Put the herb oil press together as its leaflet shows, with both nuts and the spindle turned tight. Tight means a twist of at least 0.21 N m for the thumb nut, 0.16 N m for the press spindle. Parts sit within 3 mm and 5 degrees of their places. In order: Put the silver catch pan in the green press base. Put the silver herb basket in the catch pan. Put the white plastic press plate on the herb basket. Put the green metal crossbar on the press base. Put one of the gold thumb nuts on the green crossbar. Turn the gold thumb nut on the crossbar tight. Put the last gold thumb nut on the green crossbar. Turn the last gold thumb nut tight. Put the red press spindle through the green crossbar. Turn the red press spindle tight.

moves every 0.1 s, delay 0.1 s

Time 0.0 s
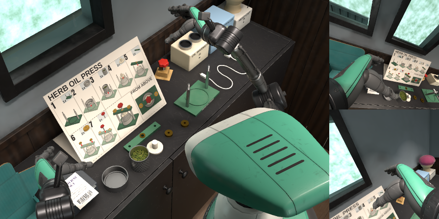C548 R504679495417550526511470595096t515488623i521606624m504606625r487607622l472604602e587735469 L438705389536556575592494461096t515512623i521394624m504394625r487393622l472396602e461747297

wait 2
Ri501500500r500489501l500498501
Ri502500500m501500500r500458494l502476507
Ri502500500m502500500r502437467l506446496
Rm502500500r503451448l507440468
Rl505463455
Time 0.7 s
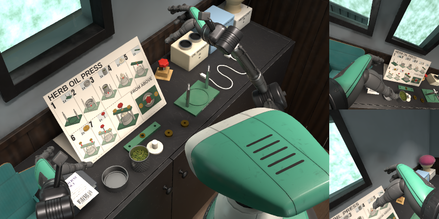C548 R504679495417550526512470595096t515488623i523605624m505606625r489549601l476561605e587735469 L438705389536555575592494461096t515512623i521394624m504394625r487393622l472396602e461747297

Rl501490466
Rl500500486
Rr500500498l500502495
R500498500r500501496l500501497 L500498500
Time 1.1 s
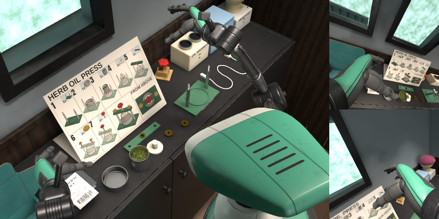C548 R504679495417550526512470595096t515488623i523606624m506606625r490539570l478538562e587735469 L438705389536555575592494461096t515512623i521394624m504394625r487393622l472396602e461747297

R501493499e495498499 L501493500e501493499
R502487499r500500498e491494498 L501487499e502486497
R502481499r500500499e491489497 L501480499e504479496
R501478499500500500500e493484497 L501478499e504476496
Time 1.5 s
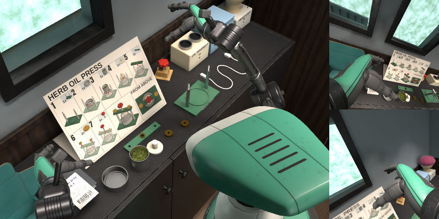C548 R504675495417550526512470595096t515488623i523606624m506606625r490540567l478539560e584732469 L438701389536555575592494461096t515512623i521394624m504394625r487393622l472396602e462742297

R500473499e493478498 L501473500500500501500e503472498
R500473500e493478498 L501473500e503472498
R500475500e494479498 L500474500e504473499
R500477500e496480497 L500477500e505475498
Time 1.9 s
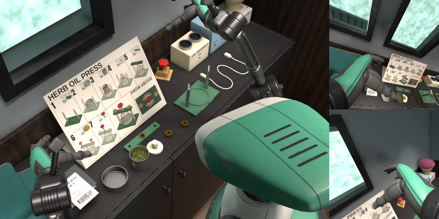C548 R505664495417549526512470595096t515488623i523606624m506606625r490540566l478539560e582723468 L439690389536556575592494461096t515512623i521394624m504394625r487393622l472396602e463730296

R499478500e497481496 L500479500e505476498
R500478500e496481496 L500478500e505476497
R500478500e496481496 L500478500e504476498
R500478500e496481497 L500477500e504476498
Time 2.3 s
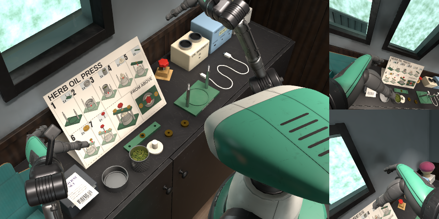C548 R505655495417549526512470595096t515488623i523606624m506606625r490540566l478539560e580714467 L439680389536556575592494461096t515512623i521394624m504394625r487393622l472396602e465720296

R499477500e495480497 L499478500e503476499
R499477500e495480497 L499477500e503476499
R499478500e495481496 L500478500e503477498
R500479500e495482496 L500479500e503477498
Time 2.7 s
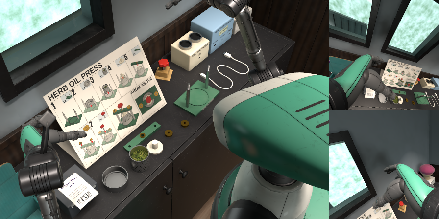C548 R504646495417549526512470595096t515488623i523606624m506606625r490540566l478539560e578706465 L438671389536556575592494461096t515512623i521394624m504394625r487393622l472396602e466710295

R500480500e495482496 L500480500e503478498
R499480500e495483496 L499481500500500499500e503479498
R499480500e494482496 L499480500e503478499
R499479500e493482496 L499479500e503478499
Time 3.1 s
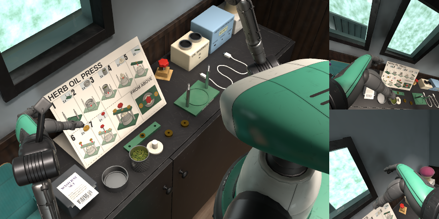C548 R504637495417549526512470595096t515488623i523606624m506606625r490540566l478539560e575699464 L438663389536556575592494461096t515512623i521394624m504394625r487393622l472396602e467701295

R499479500e491482495 L500478500e502477499
R500480500e490484494 L500480500e502478498
R500484500e491487493 L500484500e503481497
R500489500e491492493 L500489500e503486497
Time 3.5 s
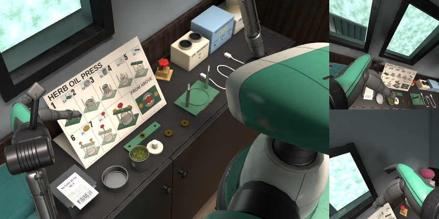C548 R504629495417549526512470595096t515488623i523606624m506606625r490540566l478539560e572692462 L438654389536555575592494461096t515512623i521394624m504394625r487393622l472396602e468692294

R499495500e490498494 Le502493499
Re493501497
hold
hold
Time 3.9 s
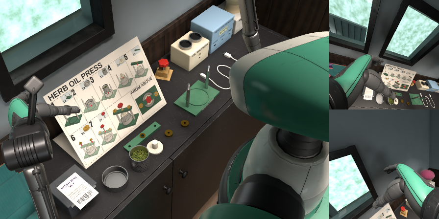C548 R504627495417549526512470595096t515488623i523606624m506606625r490540566l478539560e569692460 L438653389536555575592493461096t515512623i521394624m504394625r487393622l472396602e468690294

hold
R498508495501498497500
R494519489501496495500
R489531483502494492500
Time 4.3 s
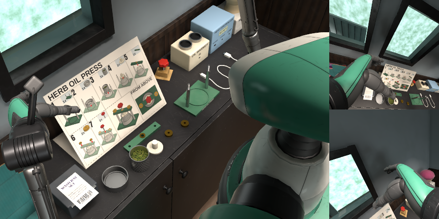C548 R503630494418551525509469595096t515488623i523606624m506606625r490540566l478539560e570694459 L438653389536555575592494461096t515512623i521394624m504394625r487393622l472396602e468690294

R486538479503492490500
R485544477503491489500
R485545476503491489500
R485546476503491488500
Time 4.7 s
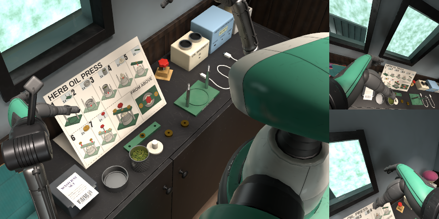C548 R498646485423561518495465594096t515488623i523606624m506606625r490540566l478539560e576703452 L438653389536555575592494461096t515512623i521394624m504394625r487393622l472396602e468690294

R484546476503491488500e520512486
R484546476503491488500e520510488
R484545476503491489500e518508489 L500499500
R484546476503491489500e516507490
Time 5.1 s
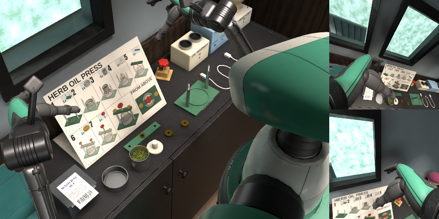C548 R492666475433573512477463590096t515488623i523606624m506606625r490540566l478539560e584708446 L438653389536555575592494461096t515512623i521394624m504394625r487393622l472396602e468690294

R484545476503491489500e513504492
R484545476503492488500e511503494
R484546475503491488500e508502495
R484546475503491489500e505502496
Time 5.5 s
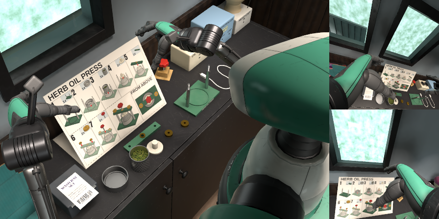C548 R485685465444582509461465585096t515488623i523606624m506606625r490540566l478539560e589709443 L438652389536555575592494461096t515512623i521394624m504394625r487393622l472396602e468690294

R484546475503491489500e501502497
R484546475503491488500e497502498
R484546476503491488500e494503497
R483546476502491489500e491504496
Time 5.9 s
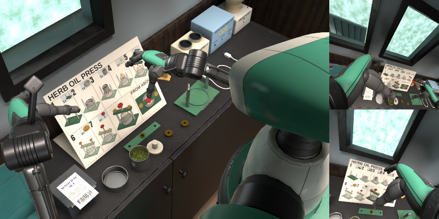C548 R479705455458590506445469577096t515488623i523606624m506606625r490540566l478539560e588710442 L438652389536555575592494461096t515512623i521394624m504394625r487393622l472396602e468690294

R483546475502491489500e489505495
R484546475503491489500e486505494
R484546475504491489500e485506493
R484546475503491489500e482507491
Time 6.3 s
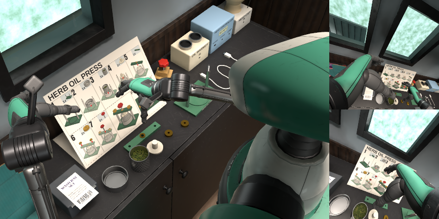C548 R473724445472596506431476568096t515488623i523606624m506606625r490540566l478539560e583713439 L438652389536556575592494461096t515512623i521394624m504394625r487393622l472396602e468690294

R484546475503491489500e480506490
R483546474503491489500e479506489
R483546474503491489500e477505488
R484546475503492489500e475505487
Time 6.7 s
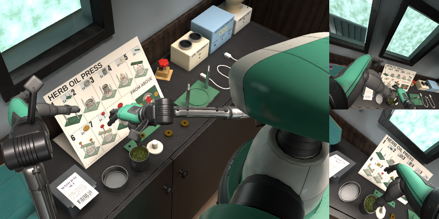C548 R467744435487599507420485558096t515488623i523606624m506606625r490540566l478539560e574715435 L438652389536556575592494461096t515512623i521394624m504394625r487393622l472396602e468690294

R484546475503492489500
R485543476503492490500
R487538479502492491500
R491527485501494494500
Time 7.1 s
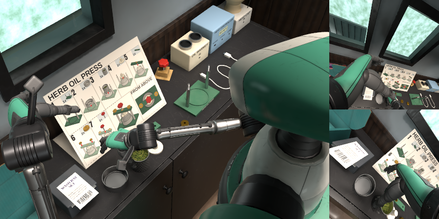C548 R461762425501599511412496548096t515488623i523606624m506606625r490540566l478539560e564717429 L438653389536556575592494461096t515512623i521394624m504394625r487393622l472396602e468690294

R495516491501497496500
R498508495
R499504498500499499500
hold
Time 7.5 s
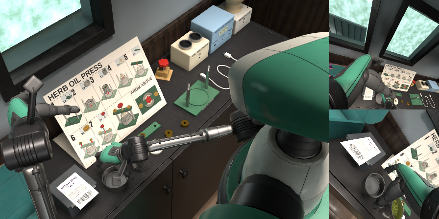C548 R459769421506599513410500544096t515488623i523606624m506606625r490540566l478539560e560717427 L438652389536555575592494461096t515512623i521394624m504394625r487393622l472396602e468690294

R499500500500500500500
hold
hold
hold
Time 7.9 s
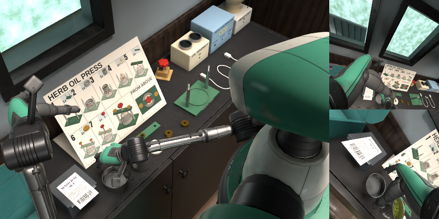C548 R459769421507599513410501544096t515488623i523606624m506606625r490540566l478539560e560717426 L438652389536555575592494461096t515512623i521394624m504394625r487393622l472396602e468690294

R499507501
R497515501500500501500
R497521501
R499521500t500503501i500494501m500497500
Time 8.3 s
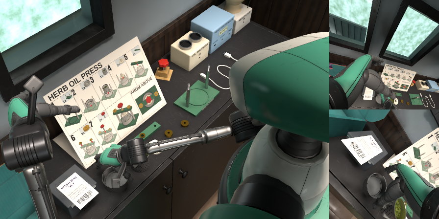C548 R458773422506599513410500544096t515488623i523606624m506606625r490540566l478539560e559717425 L438652389536555575592494461096t515512623i521394624m504394625r487393622l472396602e468690294

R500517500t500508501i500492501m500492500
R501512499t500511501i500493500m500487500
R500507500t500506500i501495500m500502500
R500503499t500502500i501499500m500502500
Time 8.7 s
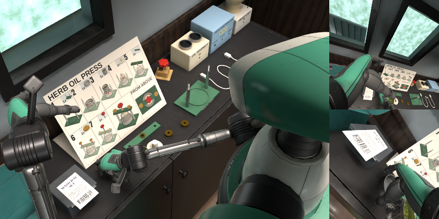C548 R458780422506599513410500544085t515497624i523597625m506597625r490540566l478539560e559717424 L438652389536555575592494461096t515512623i521394624m504394625r487393622l472396602e468690294

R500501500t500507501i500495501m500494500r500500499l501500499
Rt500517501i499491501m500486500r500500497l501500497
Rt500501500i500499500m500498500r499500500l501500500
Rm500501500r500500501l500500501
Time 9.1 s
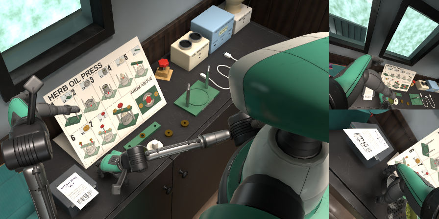C548 R458781422506599513410500544068t515508625i523589626m506592625r490540564l479539558e559717424 L438652389536555575592494461096t515512623i521394624m504394625r487393622l472396602e468690294

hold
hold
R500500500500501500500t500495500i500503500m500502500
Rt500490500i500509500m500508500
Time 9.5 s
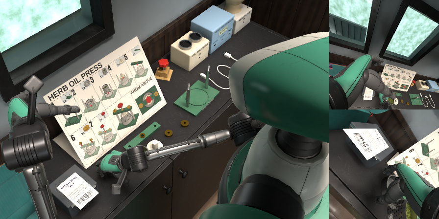C548 R458781422506599513410500544079t515500625i524594626m506595625r490540566l479539560e559717424 L438652389536555575592494461096t515512623i521394624m504394625r487393622l472396602e468690294

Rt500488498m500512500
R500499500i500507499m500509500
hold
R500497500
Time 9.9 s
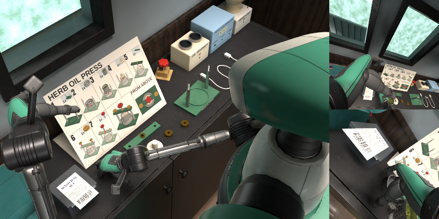C548 R458780422506599512410500545096t515488623i524604625m506606626r490540566l479539560e559717423 L438652389536555575592494461096t515512623i521394624m504394625r487393622l472396602e468690294

R501491500i500502499
R500483500
R500478500
R500477500
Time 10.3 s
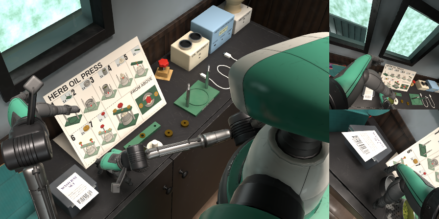C548 R458776422506599512410500545096t515488623i524602626m506606626r490540566l479539560e560717425 L438652389536555575592494461096t515512623i521394624m504394625r487393622l472396602e468690294

R500479500e500497508
R500484500e499497507
R500491501
hold
